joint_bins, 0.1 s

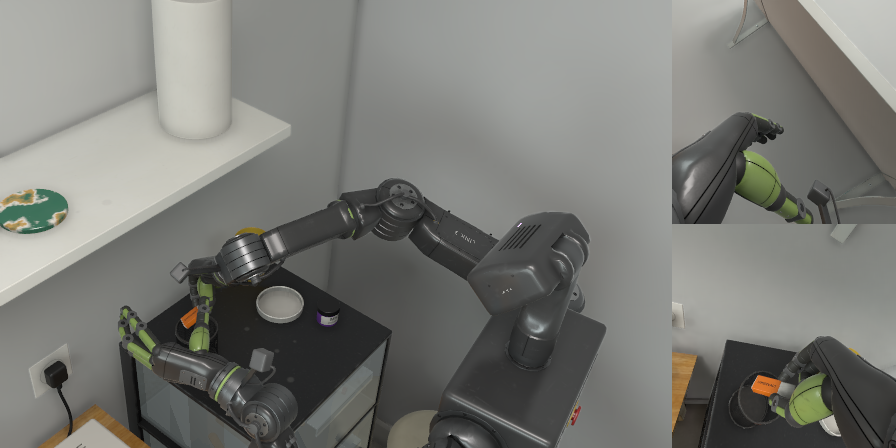R joints 110 -7 -100 62 -105 87 -79, 582 82 1022, 7 11 -99, 87 -50 1, 7, tips 17 32 124, 15 63 125, 6 45 62, -10 43 56, -22 42 51. L joints 29 21 3 137 10 -65 107, 511 244 1186, 79 -59 17, -59 -80 -8, 96, tips 15 12 123, 21 -106 124, 4 -106 125, -13 -107 122, -28 -104 102. Torso joints 351. Camera -73 860 2011, 36 -71 -61, -85 -51 9

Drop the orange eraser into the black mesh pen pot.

126 129 127 131 127 127 131 0 128 128 128 128 128 128 128 128 128 128 128 128 128 128 128 128 128 128 128 128 128 128 255 128 128 128 128 128 128 128 128 128 128 128 128 128 128 128 128
